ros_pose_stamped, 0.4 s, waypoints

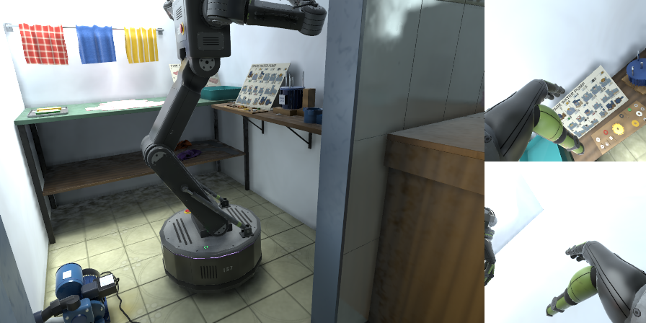R 455 116 1385, 34 93 -16, 2 16 99, 96, tips 15 -12 123, 21 106 124, 4 106 125, -13 107 122, -28 104 102. L 359 428 1278, 0 0 -100, -100 0 0, 96, tips 15 12 123, 21 -106 124, 4 -106 125, -13 -107 122, -28 -104 102. Base. Camera -329 -1296 1027, 35 88 -32, 93 -38 -3
right_pose: {position: {x: 0.4546, y: 0.1165, z: 1.3847}, orientation: {x: 0.119, y: 0.752, z: 0.636, w: 0.127}}
right_gripper: {position: 0.0960}
right_thumb: {thumb_x: 0.0150, thumb_y: -0.0121, thumb_z: 0.1231}
right_index: {index_x: 0.0211, index_y: 0.1057, index_z: 0.1242}
right_middle: {middle_x: 0.0040, middle_y: 0.1064, middle_z: 0.1253}
right_ring: {ring_x: -0.0125, ring_y: 0.1068, ring_z: 0.1216}
right_little: {little_x: -0.0281, little_y: 0.1044, little_z: 0.1022}
left_pose: {position: {x: 0.3592, y: 0.4284, z: 1.2780}, orientation: {x: 0.707, y: -0.707, z: 0.000, w: 0.001}}
left_gripper: {position: 0.0960}
left_thumb: {thumb_x: 0.0150, thumb_y: 0.0120, thumb_z: 0.1231}
left_index: {index_x: 0.0211, index_y: -0.1057, index_z: 0.1242}
left_middle: {middle_x: 0.0039, middle_y: -0.1062, middle_z: 0.1253}
left_ring: {ring_x: -0.0126, ring_y: -0.1069, ring_z: 0.1215}
left_little: {little_x: -0.0282, little_y: -0.1044, little_z: 0.1022}
base: {forward: 0.0000, left: 0.0000, turn_left: 0.000}

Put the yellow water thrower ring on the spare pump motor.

right_pose: {position: {x: 0.5331, y: 0.0572, z: 1.3009}, orientation: {x: 0.393, y: 0.733, z: 0.555, w: -0.010}}
right_thumb: {thumb_x: 0.0149, thumb_y: -0.0120, thumb_z: 0.1231}
right_index: {index_x: 0.0211, index_y: 0.1056, index_z: 0.1243}
right_middle: {middle_x: 0.0039, middle_y: 0.1063, middle_z: 0.1253}
right_ring: {ring_x: -0.0126, ring_y: 0.1067, ring_z: 0.1216}
right_little: {little_x: -0.0282, little_y: 0.1043, little_z: 0.1022}
left_pose: {position: {x: 0.3589, y: 0.4286, z: 1.2785}, orientation: {x: 0.707, y: -0.707, z: 0.001, w: 0.000}}
base: {forward: 0.0000, left: -0.0001, turn_left: 0.000}
